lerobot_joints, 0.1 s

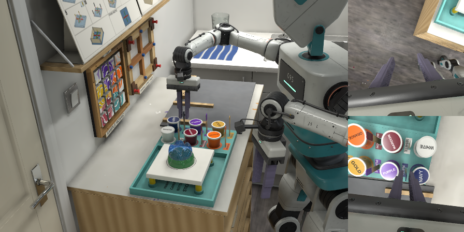R joints 101 52 -97 98 99 -85 -17, 490 -249 103, 5 9 -100, 89 -46 0, 16. L joints 132 76 -114 118 103 -96 40, 383 359 176, 10 0 -100, 0 -100 0, 64. Torso joints 393. Base. Camera 758 1278 953, -13 -87 -48, -98 18 -6
{"right_j1.pos": 101.2, "right_j2.pos": 51.8, "right_j3.pos": -97.5, "right_j4.pos": 97.9, "right_j5.pos": 98.7, "right_j6.pos": -84.9, "right_j7.pos": -17.1, "right_grip.pos": 12, "left_j1.pos": 132.4, "left_j2.pos": 76.2, "left_j3.pos": -114.4, "left_j4.pos": 117.8, "left_j5.pos": 102.8, "left_j6.pos": -96.3, "left_j7.pos": 40.3, "left_grip.pos": 50, "t1.pos": 393.4, "forward.pos": 0.0, "left.pos": 0.0, "turn_left.pos": 0.0}

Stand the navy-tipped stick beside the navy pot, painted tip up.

{"right_j1.pos": 101.6, "right_j2.pos": 51.7, "right_j3.pos": -97.2, "right_j4.pos": 97.7, "right_j5.pos": 99.0, "right_j6.pos": -85.5, "right_j7.pos": -17.2, "right_grip.pos": 12, "left_j1.pos": 132.4, "left_j2.pos": 76.2, "left_j3.pos": -114.4, "left_j4.pos": 117.8, "left_j5.pos": 102.8, "left_j6.pos": -96.3, "left_j7.pos": 40.3, "left_grip.pos": 50, "t1.pos": 393.5, "forward.pos": 0.0, "left.pos": 0.0, "turn_left.pos": 0.0}
